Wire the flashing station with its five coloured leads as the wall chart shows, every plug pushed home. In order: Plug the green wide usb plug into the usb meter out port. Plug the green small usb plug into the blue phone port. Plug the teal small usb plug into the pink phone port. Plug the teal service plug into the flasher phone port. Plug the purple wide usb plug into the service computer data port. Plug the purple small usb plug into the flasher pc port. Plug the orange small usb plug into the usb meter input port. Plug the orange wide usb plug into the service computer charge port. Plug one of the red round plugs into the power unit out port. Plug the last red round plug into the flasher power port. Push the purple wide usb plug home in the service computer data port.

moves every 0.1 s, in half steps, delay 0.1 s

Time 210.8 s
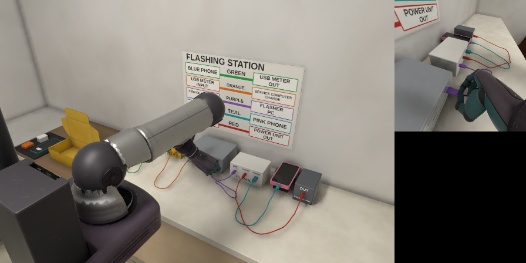C528 R512688516519588543585507448000t516538606i519552607m507545562r490543556l478542551e507586446

Rt502501498i500501498m499498507r500498506l501499503
Rt501495501i499508500m499499507r500499506l501498507
Rt501494501i499509500m499499509r500498508l501499505
Rt501494502i499509501m500500506
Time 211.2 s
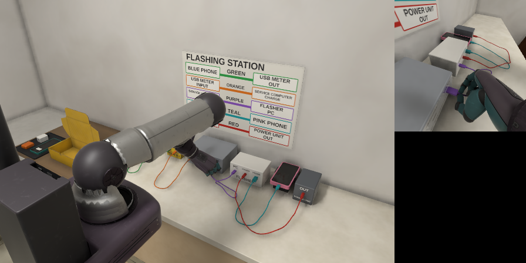C528 R512688516519588543585507448000t517537605i519555607m506544568r490542560l478540554e508585446

Rt500497501i499504501m500499504l500500502
Rt500499500i500501500m500500502
Rt500501499i500499500r500500501l500500502
hold
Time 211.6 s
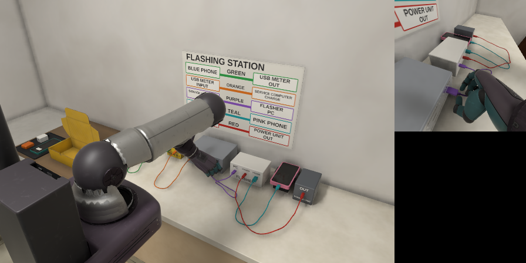C528 R512688516519588543585507448006t517532606i518562608m506543574r490540566l478540559e507585446

Rt500501500i500499500
Rl501499501
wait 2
R497492495501500498500
R494482490501500496500
R489464480502500492500
R482450466505500491500t500494500i499506500
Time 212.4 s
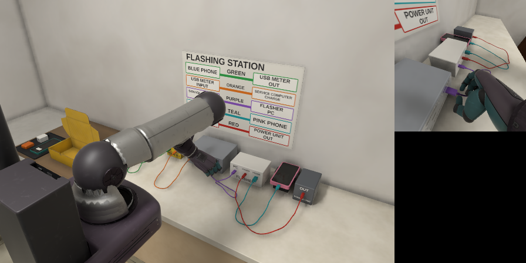C528 R512687515520588544585506448005t518533607i518562608m506543574r490540566l479539560e507585446

R472438451507500489500t498484502i497518501
R462434434507502489500t496482506i497520506
R453430421509502490500t497486506i498515506
R449428413509502490500t499491504e504442476
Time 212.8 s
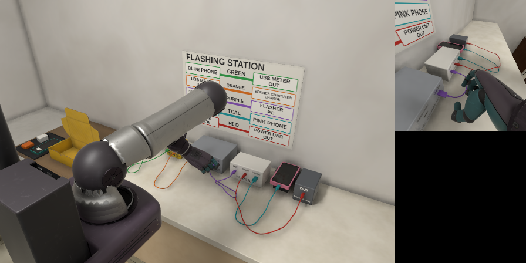C528 R507677507525585547585503448029t515517610i515579612m506543574r490540566l479539560e508576444

R448428411509500490500e502448478
R448430411509500490500
R447432413511500491500
R450436418508500492500
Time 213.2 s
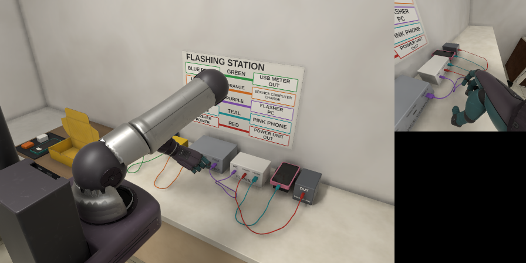C528 R498664492530580551585501448037t515511613i515583614m506543574r490540566l479539560e509566440

R460448433508500494500
R472462453505500495500
R485478471503502497500
hold
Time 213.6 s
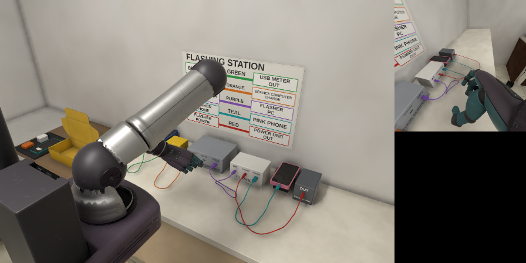C528 R492656482533577555585500448037t515511613i515583614m506543574r490540566l479539560e507559438

hold
hold
hold
hold
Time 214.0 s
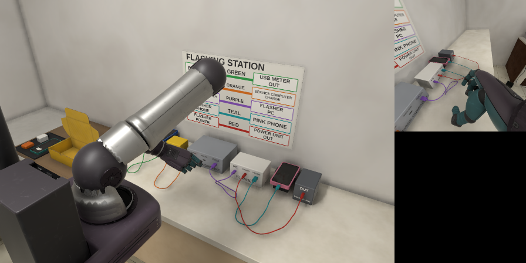C528 R491655481534576555585500447037t515511613i515583614m506543574r490540566l479539560e507558438

R499500498
hold
hold
hold
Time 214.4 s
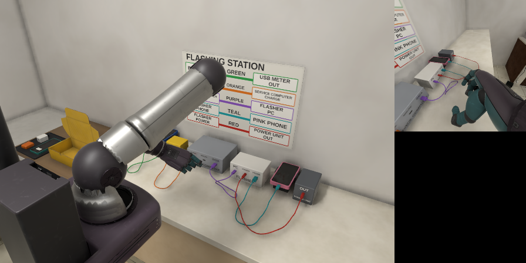C528 R491655481534576555585500447037t515511613i515583614m506543574r490540566l479539560e506559438

done
